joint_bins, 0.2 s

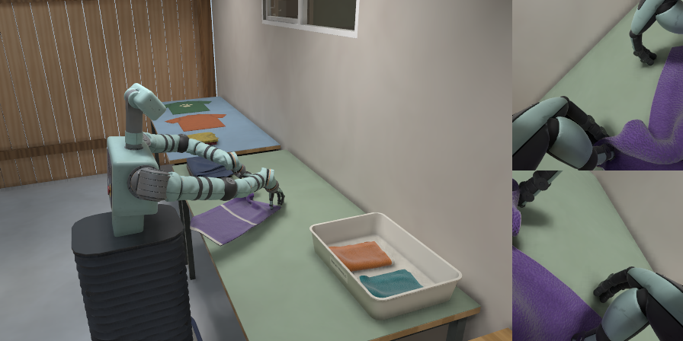R joints 79 3 -53 30 68 -55 23, 655 59 13, -4 -2 -100, 85 53 -4, 54, tips 12 6 105, 17 73 105, 3 73 105. L joints 65 53 -65 96 61 -82 100, 587 204 40, 1 0 -100, -98 -19 -1, 0, tips 12 -25 104, 18 -38 104, 3 -38 105. Torso joints 226. Base. Camera -70 -1581 939, 33 86 -38, 93 -37 -3

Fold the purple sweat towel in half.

128 129 128 130 128 127 129 169 128 128 128 128 127 128 128 126 128 128 128 128 128 128 128 128 0 128 128 128 128 128 128 128 128 128 128 128 128 128
